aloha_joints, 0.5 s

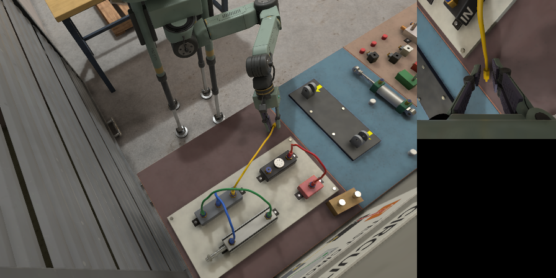R joints -87 99 73 120 95 81 -2, 701 198 35, 47 10 -88, -46 -82 -34, 23. Torso joints 542. Base. Camera 1121 -121 960, -44 7 -90, 33 94 -9
[-1.514, 1.720, 1.268, 2.087, 1.656, 1.410, -0.042, 0.19, 0.542, 0.000, 0.000, 0.000]

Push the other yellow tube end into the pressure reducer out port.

[-1.514, 1.720, 1.268, 2.087, 1.655, 1.411, -0.042, 0.00, 0.542, 0.000, 0.000, 0.000]
